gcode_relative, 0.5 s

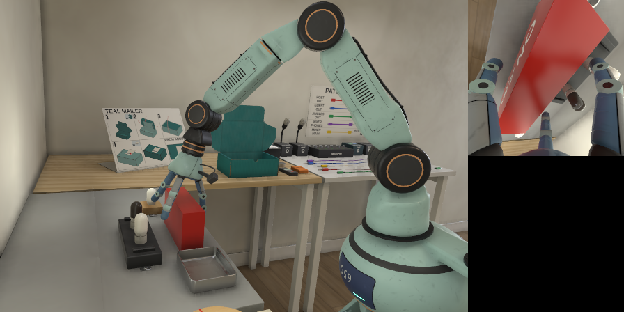R 481 -177 83, 27 4 -96, 95 13 27, 142, tips 0 -82 147, 72 41 147, -68 38 150. Camera 570 685 412, -26 -94 -20, -96 26 7

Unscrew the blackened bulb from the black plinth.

G91 G1 X4.5 Y0.5 Z45.5 A3.6 B1.6 C-12.1 S120.4
M100 (thumb) 0.0 15.6 -0.6
M100 (index) -15.4 -9.0 -0.3
M100 (middle) 11.3 -5.8 -0.6
